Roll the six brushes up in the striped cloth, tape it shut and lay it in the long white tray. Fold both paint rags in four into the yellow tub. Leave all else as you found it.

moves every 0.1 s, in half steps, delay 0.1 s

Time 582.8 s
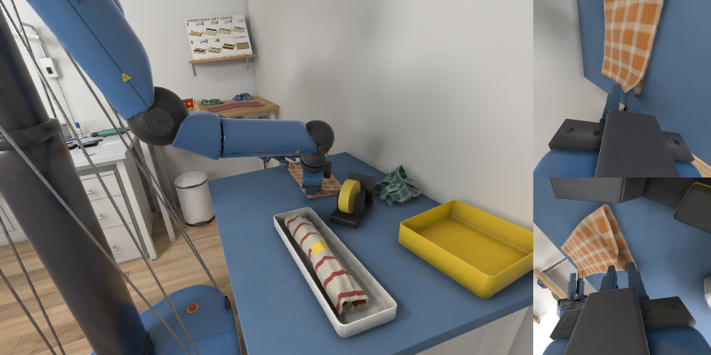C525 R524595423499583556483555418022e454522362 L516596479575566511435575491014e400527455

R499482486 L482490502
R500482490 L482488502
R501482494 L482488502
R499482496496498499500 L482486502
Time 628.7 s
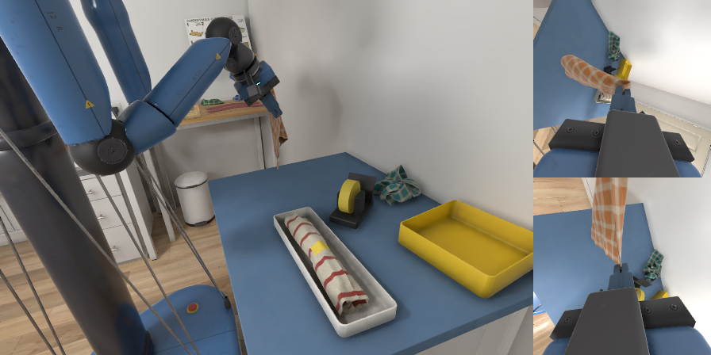C525 R505540431542580542584448514002e431531356 L497524482571547448534412467002e405531461

R498488500491494496500 L485508505475496515500
R498490502491492494500 L486508503475496515500
R498490502491492494500 L486508503475496515500
R498488502491494496500 L486508503475496515500
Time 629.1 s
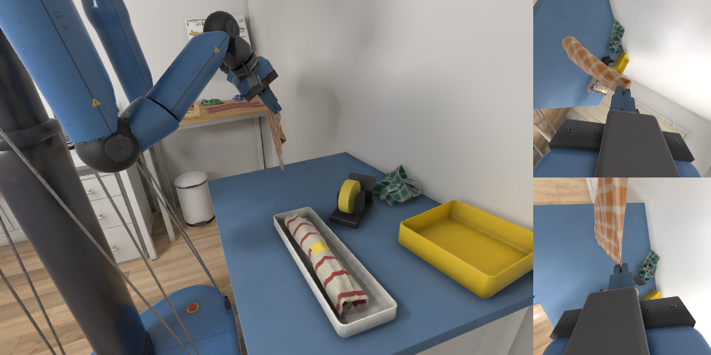C525 R505538431544581539581446522002e433530358 L494526483567544441545412486002e405530462

R498488502491494496500 L486510503475494515500
R499490504491492496500 L486510503475496515500
R497490505491492494500 L486508503475496515500
R499490504491494494500 L486506503475496517500
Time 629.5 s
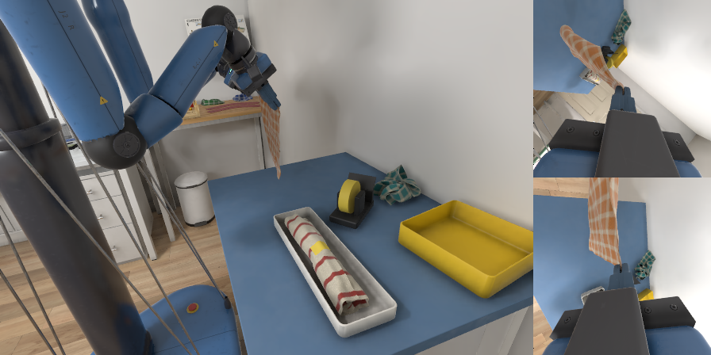C525 R505535432545582535578445530002e434530361 L491528483565539435556417505002e405530463

R499488504491494496500 L486508503475496517500
R499488504489494496500 L486508503475496515500
R497490507491492494500 L486508501475496515500
R499492504493494495500 L490506500482496512500
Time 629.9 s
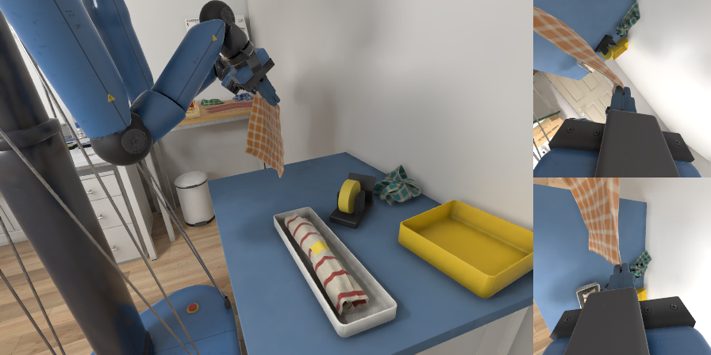C525 R504533433546583531574444538002e436530363 L488530484562534429565427523002e405530464

hold
L500500500
hold
hold
